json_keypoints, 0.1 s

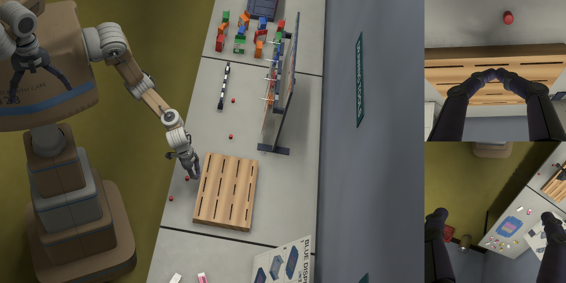R 254 49 702, 9 0 -100, 0 100 0, 126, tips 0 -74 146, 0 74 147. L 291 509 97, 17 30 -94, -87 49 0, 0, tips 0 8 146, 0 -5 147. Base. Camera 1194 106 1729, -52 26 -82, 35 93 7
{"right": {"points": [242.4, 48.7, 821.4, 253.5, -24.4, 702.0, 253.5, 121.7, 701.8], "thumb": [0.0, -74.4, 146.1], "index": [0.0, 73.7, 146.7]}, "left": {"points": [270.7, 472.9, 209.2, 282.1, 514.3, 96.8, 299.5, 504.4, 96.7], "thumb": [0.0, 7.6, 145.8], "index": [0.0, -5.0, 146.5]}, "base": [0.0, 0.0, 0.000]}

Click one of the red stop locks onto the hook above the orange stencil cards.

{"right": {"points": [241.6, 49.1, 821.4, 252.8, -24.2, 702.1, 252.7, 121.9, 701.8]}, "left": {"points": [271.7, 470.8, 208.9, 282.9, 511.2, 96.0, 300.2, 501.3, 95.9], "thumb": [0.0, 6.6, 144.8], "index": [0.0, -3.0, 144.5]}}
